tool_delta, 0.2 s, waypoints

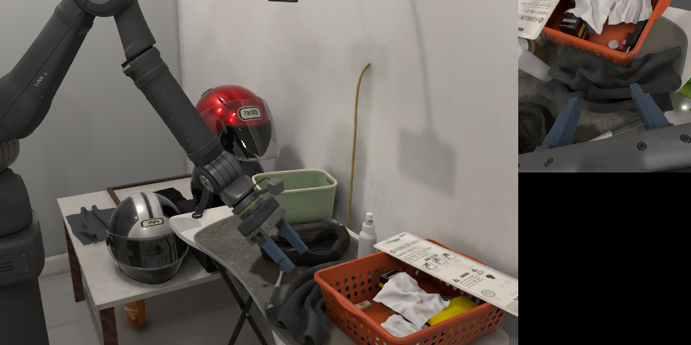R 66 508 918, 66 70 -27, -38 -1 -92, 70. Camera 603, 0 34 94, 100 1 0

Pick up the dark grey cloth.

R498501508
